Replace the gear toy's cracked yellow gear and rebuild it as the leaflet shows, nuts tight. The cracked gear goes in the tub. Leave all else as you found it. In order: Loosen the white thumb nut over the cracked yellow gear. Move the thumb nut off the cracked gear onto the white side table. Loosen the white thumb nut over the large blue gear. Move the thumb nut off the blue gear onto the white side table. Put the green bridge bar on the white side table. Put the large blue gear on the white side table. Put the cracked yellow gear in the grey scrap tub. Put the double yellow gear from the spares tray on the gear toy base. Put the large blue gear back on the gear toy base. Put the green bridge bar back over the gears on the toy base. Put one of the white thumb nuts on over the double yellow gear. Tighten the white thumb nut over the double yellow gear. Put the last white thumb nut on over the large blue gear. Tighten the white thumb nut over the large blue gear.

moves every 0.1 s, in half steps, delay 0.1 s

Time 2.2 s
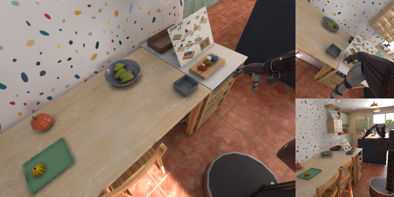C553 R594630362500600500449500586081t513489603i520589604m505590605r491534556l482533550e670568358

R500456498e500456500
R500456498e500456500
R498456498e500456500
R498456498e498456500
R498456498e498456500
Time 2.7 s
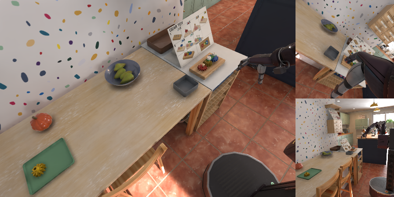C553 R594619362500600500449500586081t513489603i520589604m505590605r491534556l482533550e670556358

R498454498e500454500
R498456498e500456500
R498456498e500456500
R498460498e498456502
R500470498e496458502
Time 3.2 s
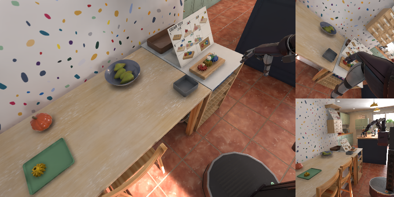C553 R594608362500600500449500586081t513489603i520589604m505590605r491534556l482533550e670545358

R500482498e496472502
R498492498
hold
hold
hold
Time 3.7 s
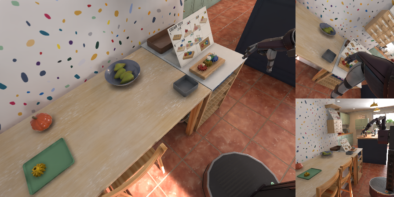C553 R594604362500600500449500586081t513489603i520589604m505590605r491534556l482533550e669539359

hold
B505498500
B515492501
B528485503
B539479504
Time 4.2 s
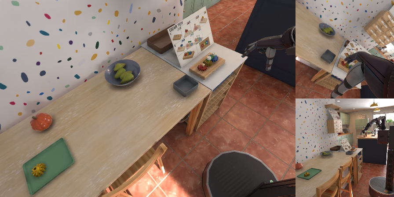C553 R594603365500600500449500586081t513489603i520589604m505590605r491534556l482533550e669539362

B547475505
B551473505
B550474505
B545476504
B537480504
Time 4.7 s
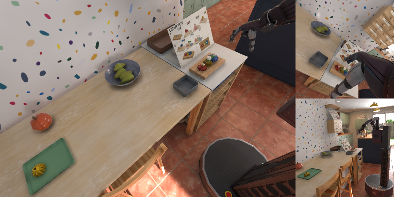C553 R591604395500600499447500585081t513489603i520589604m505590605r491534556l482533550e666539391

B526486503
B513493501
hold
hold
hold
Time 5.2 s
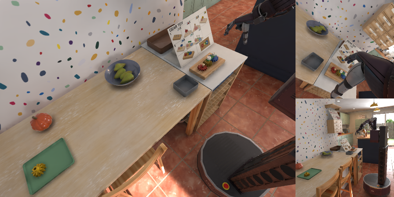C553 R589603405500600500447500585081t513489603i520589604m505590605r491534556l482533550e664539404

hold
hold
hold
hold
hold
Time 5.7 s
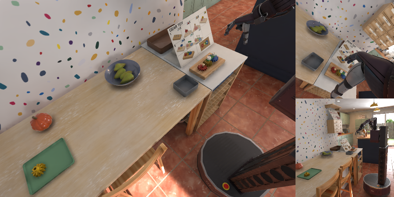C553 R589603405500600500447500585081t513489603i520589604m505590605r491534556l482533550e665539404

hold
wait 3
R498500496
hold
hold
hold
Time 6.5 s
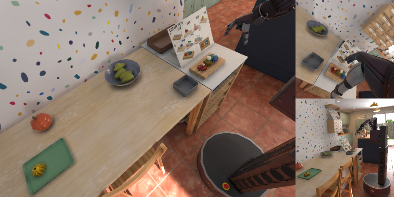C553 R589603405500600500447500585081t513489603i520589604m505590605r491534556l482533550e664539404

R498498498 B503500502
B512501507
B519501511
B517501510
hold
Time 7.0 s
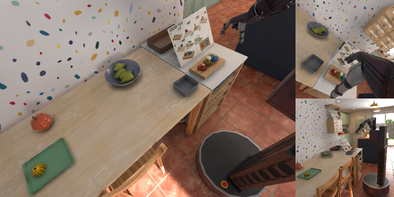C553 R584603408500600500445500584081t513489603i520589604m505590605r491534556l482533550e660539408

hold
hold
hold
hold
hold
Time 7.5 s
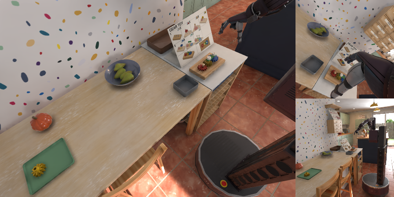C553 R584603408500600500445500583081t513489603i520589604m505590605r491534556l482533550e659539410

hold
hold
hold
R498502494498500500500
R493506487488504503500
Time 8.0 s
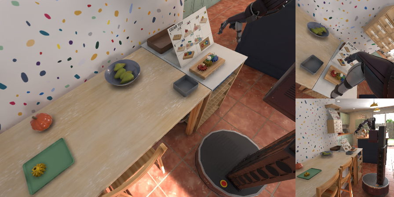C553 R583603409500600500445500583081t513489603i520589604m505590605r491534556l482533550e658539410

R488512475473510508500
R483518459455516514500e502516520
R477518444439522519500e504522524
R470512432424530522500e505530532
R464500425406540524500e507540540
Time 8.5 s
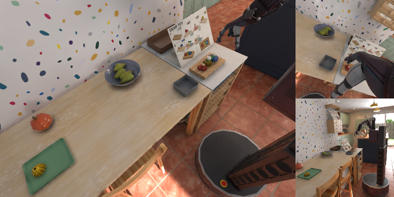C553 R579607398487593466454525585081t513489603i520589604m505590605r491534556l482533550e658542414

R456482425390552525500e510548543
R446458434375562522500e510554545
R438434457363572519500e512562547
R433418491352582512500e516568547
R435412535340588505500e520576545
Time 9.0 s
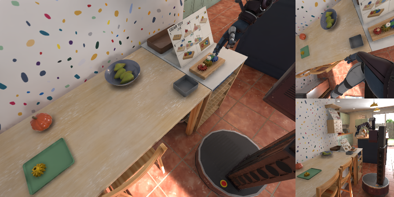C553 R565595382441521422479590539081t513489603i520589604m505590605r491534556l482533550e660554424

R439418585333592500500
R451440632329594494500
R468476669325596490500
R490520693322598486500
R516566695328596486500
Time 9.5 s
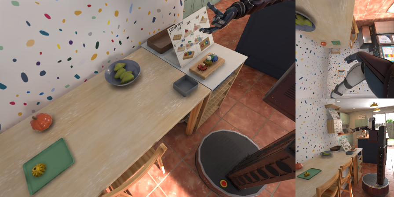C553 R552579414407467517466558426081t513489603i520589604m505590605r491534556l482533550e665573433

R541608685332594486500e535578513
R563638657342592485500e539576509
R583658626350592484500
R593664587362588483500
R598658550376582482500
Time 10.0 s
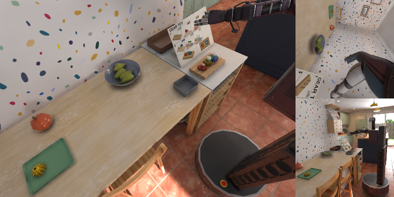C553 R567613456453555569412470464081t513489603i520589604m505590605r491534556l482533550e673591436

R596642522392576481500e530546496
R588620501408566479500
R577598488424556482500
R563574481441544485500
R547552480459532487500
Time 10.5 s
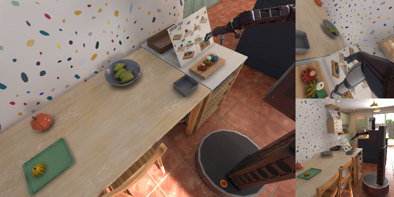C553 R590646458493598516410487541081t513489603i520589604m505590605r491534556l482533550e681601435

R529532486473520490500
R513514491487510493500e506512498
Re500508500
hold
hold
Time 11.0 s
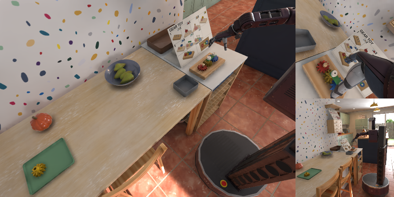C553 R596652455500600500415500553081t513489603i520589604m505590605r491534556l482533550e682603434

hold
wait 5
R498502500500506502500t500511501i500485501m500488500
R496506502500514502500
R496512504500524500500t500513501i500487500m500488500
R495516506500532500500t500512500i500490500m500488500
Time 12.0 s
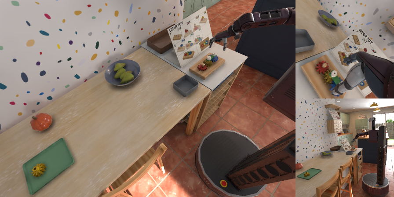C553 R596653456499600500418500557069t513498605i520577606m505581605r491534556l482533550e682604434

R493518507500536500500t500512500i500490500m500488500
R493518507502538500500t500511500i500495500m500489500
R493518509502540500500t500504500i500496500m500495500
R493518509500540500500t500503500m500497500
R493518509500538500500t500502500i500497500m500498500
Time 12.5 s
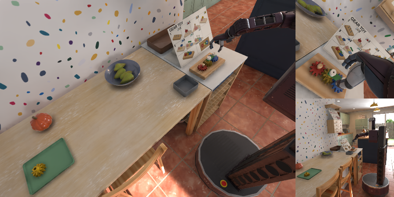C553 R594657458500600500439499579040t513513605i520566605m505565605r491534556l482533550e677607436

R493518507500538498500t501511498i500493499m500494498r500500498l501500498e466500507
R493518507500538498500t500503499i500498499m500498499r500500499l501500500e463486509
R493518509502538500500t500499500i500501500m500501500r501500500e460488507
R495518508502538500500r500500501l500500501e460492505
R495518506500538500500e460486505
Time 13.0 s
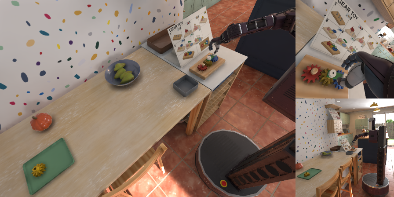C553 R593662461500600500469500595031t513518604i520561605m505562604r492534555l482533550e668607437

R493518507500538500500i500501500e454488504
R493518509500538500500e454484504
R493518509500536498500e452480502
R495516506500534498500e450480500
R494508504502526500500e462476499
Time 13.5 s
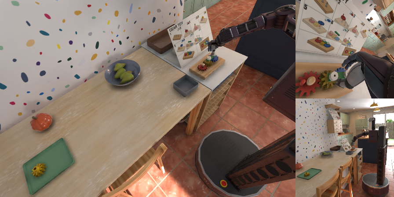C553 R591668463500600500502500600036t513515604i520564605m505563605r491534555l482533550e656604438

R496508502502518500500e474484500
hold
hold
hold
R500498496500500500500
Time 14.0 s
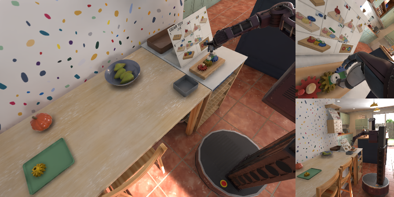C553 R591669465500600500515500599036t513515604i520564605m505563605r491534555l482533550e651600438

hold
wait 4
R497514490t500504500i500499500m500499500e492500501
R497530484t500508499i500496500m500497500r500500498l500500499e484498499
R497538488t500503500i500499500m500499500r501500500l500499500e478498498
R500534494t500498500r500500501
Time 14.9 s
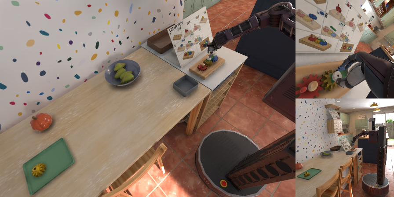C553 R590672463500600500515500599032t513518604i520562605m505562605r491534555l482533550e649600438

R500520498i500501500r500500501l500500501e486498499
hold
hold
R500498496t500505500i500495500m500495500
hold
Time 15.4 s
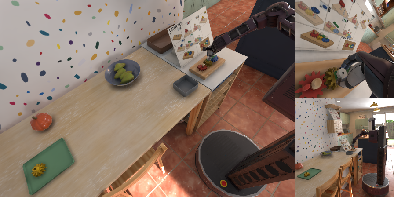C553 R590677463500600500516500599033t513516604i520562605m505562605r492534556l482533550e646600437

Ri500495500
Ri500499500m500499500
Rt501513497i499495499m500495498r500500498l501500498
Rt502523492i499490497m500490496
Rt502523492r500500497
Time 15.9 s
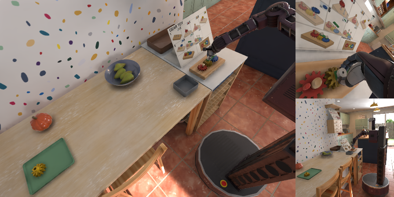C553 R590677462500600500515500599021t513522604i520556605m505556604r492534555l482533549e646600437

Rt502520493i499490497l501500498
Rr500500498
Rt502517495i499492498m499493498r500500498l500500498
Rt502515495i499493498m499494498r500500498l500500498
Rt502513497i499494499m500495499r500500498
Rt502511497i499495499m500496499r500500498l500500498
Rt502510498i499496499m500497499r500500498
Rt502508498i499497499m500498499r500501498l500501498
Rt501507498
R498498500500476500500t501507499i500498500m500499500
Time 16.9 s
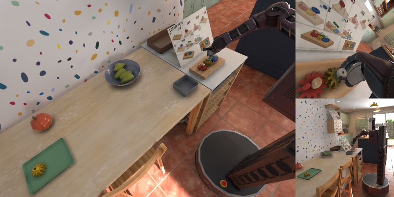C553 R590677463500600500515500599021t512522604i520555605m505555604r492534549l482533544e646600437

R498498500500436500500t501509498i500497499m500498500r499501499l500501500
R500498498500404500500t502513497i500495499m500497499
R502500498500390500500t501512497i500496499l500501499
R500500498500386500500t499512497m500496499r500501499e580506499
R500500496500386500500t498510497m500497499
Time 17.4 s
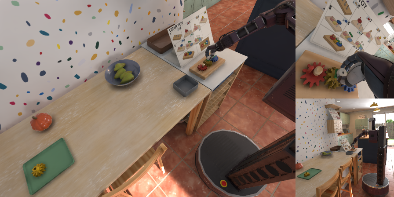C553 R590677463501600500460501592020t515522604i520555605m505555604r491535548l482535543e658598438

R500500498500402502500t498509498
R500498498500430502500
R500498498500452502500t498508498
R500498500500462502500e482480499
R498498502502466502500
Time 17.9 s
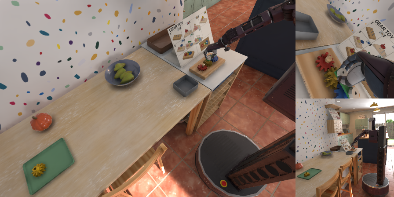C553 R590677462500600500409501541020t513523604i520555605m505556605r491536547l482535543e662593438

R498500500502464500500t499508498l500500501
R498500500500456500500
R498500500500440500500e528592496
R500498500500426500500t497508498i499497499m500498500r500500501
R502500500500412500500
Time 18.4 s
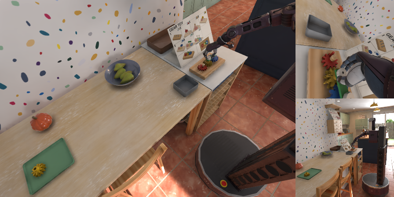C553 R590677462500600500400500505021t514522604i520555605m505555604r491536547l481535543e667604438

R500500500500398500500
R500498498498416502500t499503500i500498500m500499500
R498500498498456500500t500499500i500499500m500500499r500500499
R500500498500486498500t500497500i500502500m500502500
Rt500496500i500504500m500504500
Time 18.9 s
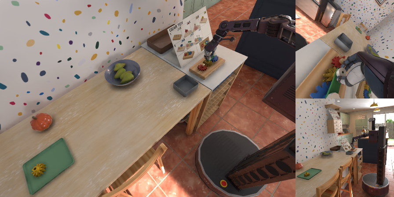C553 R590677463499600500418499442022t515522605i520556605m505556605r492536548l481535544e655615437

R500498498500526500500t500496500m500504500
R500500498500572498500
R502498498500596500500t499499500i500502500m500502500r500500503l500500501e580468501
R502496496500588502500r500499503l501498503
R500498496500578502500m500501500r500499506l500499503e530440502
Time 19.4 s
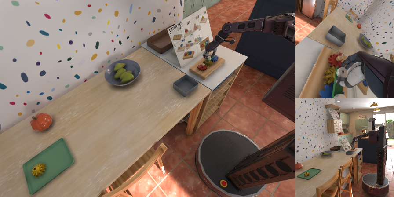C553 R590677463501600500403501476030t514517605i520560605m505560605r492536548l481535544e665612437

R498498496500570500500t499500500m500501500l501498504
R500498496500562500500l500499503e494440502
R500498494500556502500r500500502l501499502e504482502
R500498496500554502500l500500502
R498498498500558500500r500500501
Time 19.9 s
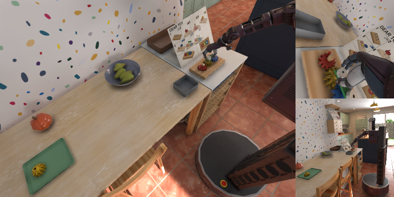C553 R590677462500600500406500534032t513517605i520561605m505561605r492534554l482533549e667600438

R498500498500574500500r500499501e504544498
R498498500500596500500
R500498502502614500500e460538501
R498498500502620500500e428516504
R498500496500618500500e406488504
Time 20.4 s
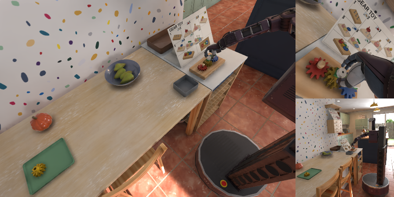C553 R591677463500600499452501588032t513517605i520561605m505561605r492533555l482533550e665608438

R498500496500618500500e381460498
R500498498500620498500
R500496498502616496500t500504500i500496500m500497500
R500496498502584498500t500505500i500495500m500496500e395450472
R498492500502540498500t500505500i499495500m500496500e444466480
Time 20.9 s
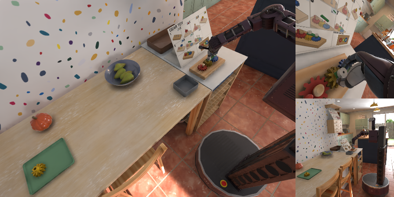C553 R590678462500600499549501587030t513518605i521561605m505561605r492533555l482533550e637600436

R500494500500512500500t500502500i499498500m500499500e475480490
R502496500500500500500t500510498i499495499m500496499r500501499l501500499
R500500498500464498500t501518495i499492498m500493498r500500497l501500498
R500498498500420498500t501520493i499492497m500492497
R502498498500390500500t501517495i499492498m500493498r500500498l501500498e586486523
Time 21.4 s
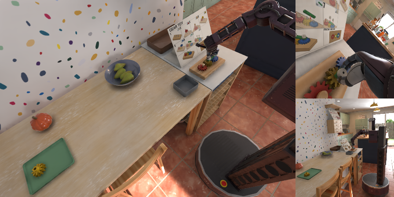C553 R590677463500600500558500582021t513522605i520555605m505556604r492534554l482533549e631594433

R502498498500382500500t501514496i499493498m500494498r500500498l501500498e617516527
R502498498500380500500t500513497i500494499m500495499r500500498e630538521
R502498500500382502500t499511497i500495499m500496499r500500498l500500498e621538512
R502498498500380502500t499509498i500496499m500498499r500500498l500500498e602526502
R502500498500382500500t498507498i499497499m500499499r500500498
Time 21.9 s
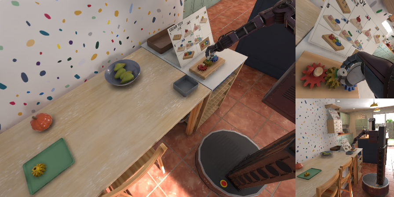C553 R590677462500600499464501593020t514523605i520555605m505555605r492534551l483533546e657597438

R500498500502406502500t498505499i499498500m500499500r500501498l500501499
R500496500502440502500t499504499r500501500
R500498500500462502500t499506499i500496499m500497500r499502500
R500500498498466500500t499506499i500497499m500498499
R500500498500468500500t499504499i500498499
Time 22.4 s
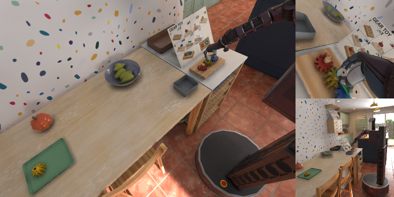C553 R590677462500600500412500548021t514522605i520556606m505556605r492534549l482534545e663594438

R498498502502470500500t499503499m500499499r500500501l500500501
R498498502502470500500
R500498500500462500500t499507499m500499500
R502498502500448500500t499510498i499497500m500497500
R500498502500436500500t499513497i499495499m500496499r500500499l500501499
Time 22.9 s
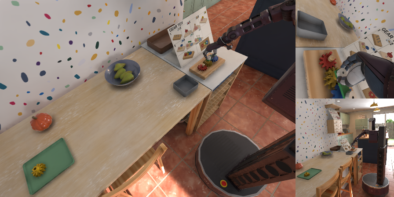C553 R590677462501600500402501521022t514521605i520555605m505556604r492535550l482534545e664596438

R500498500500426502500t498511497r500501498l500501498
R500498500500410502500t497508498i499496499m500497499e456552500
R500498500500400502500t498505499i500497500m500499500r500500499
R498498498500428502500t499501500i500499500m500499500r500499501l500500501
R498498498500468500500t500499500i500501500m500501500
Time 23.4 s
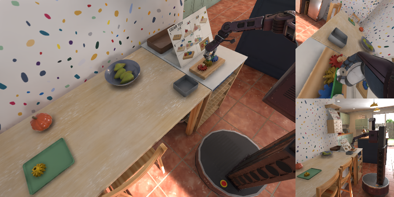C553 R590677463500600500411500454021t514523605i520556606m505556605r492536548l482535544e659612437

R500498498500492498500t500497500i500503500m500503500
Rt500495500i500505500m500505500
hold
Rt499498500r500500502l501499502
Rt498499500r500498503
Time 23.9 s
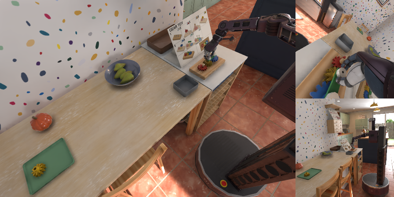C553 R590677463500600500419500441031t515517605i520561606m505560605r492535550l481535545e654613437

Rr500498503l500500502
Rr500499503l500500501
Rl500500501
R500498498500506500500l500500501
R500500500500544500500r500500501l500500501
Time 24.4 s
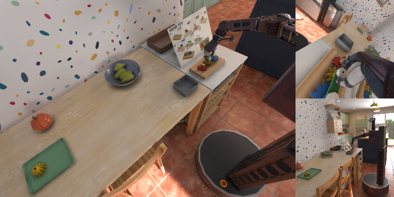C553 R590677463500600500419500442032t513516605i520561606m505561605r492533554l482534548e654613437

R500500500502586500500l500500501e571468504
R502498498500596500500r500501501
R500496494500586502500l501499502
R498498494500574502500
R498498496500560502500
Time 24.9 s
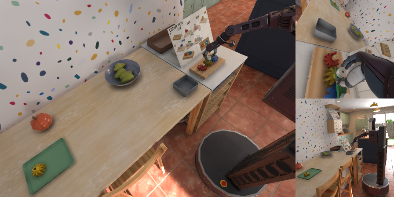C553 R590677463501600500400501503032t513516605i520561606m505561605r492534555l482533549e666605438

R500496496500544502500e466428501
R500496498500536500500e458432497
R500498496498532500500
R500500494498532500500
R500500496500532500500
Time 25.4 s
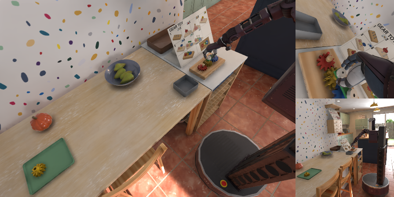C553 R590677462500600500408500538032t513516605i520561606m505561605r492534555l482533550e660590437

R500498500500532500500
R500498500500544500500
R498500498500576500500
R498498498502604500500
R498496498502616500500e448534502
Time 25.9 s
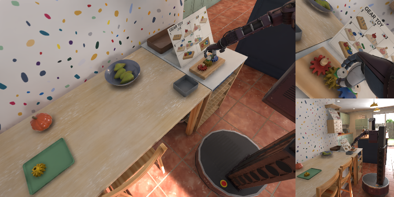C553 R590677463500600499435501576032t513516605i520561606m505561605r492534555l482533550e665599438

R498498498502620500500e420516501
R500502496500618500500e399490496
R500502496500620498500
R500498498500620498500
R500498496500602498500t500507499i500494499m500495500
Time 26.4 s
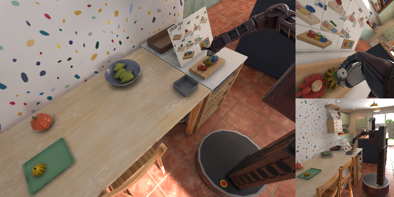C553 R590677463500600500532501595032t513516605i520561606m505561605r492534555l482533550e646602437

R498494498502562498500e422454474
hold
R500498498500504500500t500506499i499497499m500498499l500500499e483486493
R500498498500484500500t501516496i499493498m500493497r500500498l500500498e498482498
R500498498500442500500t502524492i498489497m499490496
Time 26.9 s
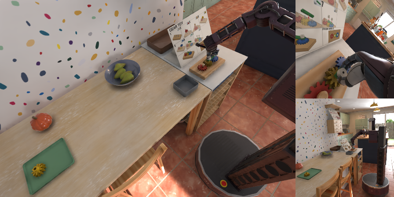C553 R590677463500600500564500577022t513522604i520556605m505557605r492534555l482533550e630595433

R500496498500404500500t502521492i499490497r500500498l500500498e566478519
R502498498500384500500t501519494i499491498r500500498l501500498e600502526
R502498498500380500500t500516495i499492498m500492497r500500498e627532526
R500498498500380500500t499514496i499494499m501494498r500500498l501500498e632544517
R500498500502382502500t499511497i499495499m501496499r500500498l500500498e615538507
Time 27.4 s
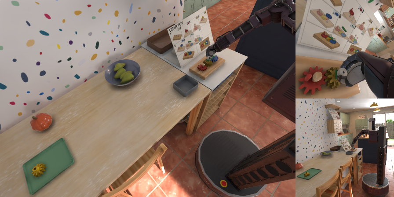C553 R590677462500600499483501599019t514524604i520555605m504556605r492534552l483533547e648594437

R502498498502386502500t498508498i499496499m500497499r500500498
R502498498500396500500t498507498i500497499m500498499r500500498l500500498e550498496
R500498500500418500500t498505499i500498500r500501498l500501499
R500498500500440502500t498504499m500497499
R500498500500452502500t499505499e490474499
